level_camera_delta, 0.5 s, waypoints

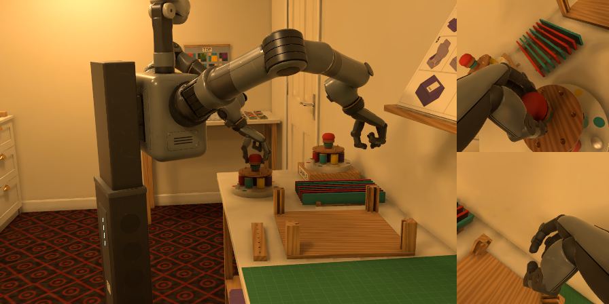R 418 315 1401, 0 100 0, 99 0 11, 5, tips 17 31 108, 25 61 109, 6 44 75, -13 41 66. L 95 434 1791, -1 100 -1, -100 -1 6, 43, tips 17 -16 123, 26 -76 124, 6 -74 124, -14 -43 56. Base. Camera 560, 0 22 98, 100 2 0

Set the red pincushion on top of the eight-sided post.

R500500500500500500501t500500500i500500500m500500500r500500499 L499502500499466501509t500505500i500494500m500494500r500500500 B500500500
